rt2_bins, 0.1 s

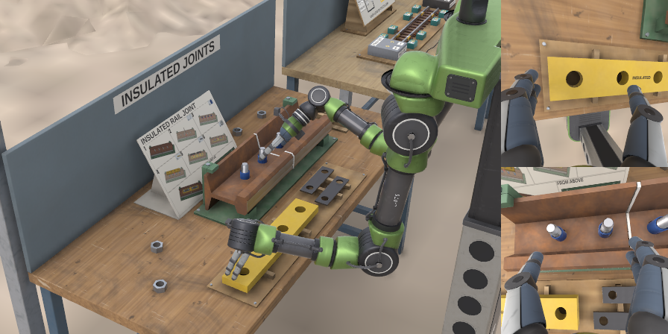R 659 -195 180, 57 6 -82, 3 -100 -6, 126, tips 0 -73 146, 12 71 147, -12 71 147. L 492 256 103, 33 -26 -91, -8 -97 24, 126, tips 0 75 145, 12 -74 147, -12 -74 147. Base. Camera -326 1613 1415, 43 -73 -54, -86 -51 0

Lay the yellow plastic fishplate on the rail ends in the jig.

0 113 138 123 132 134 131 1 128 128 128 128 128 128 128 128 128 128 128 128 128 128 128 0 128 128 128 128 128 128 128 128 128 128 128 128
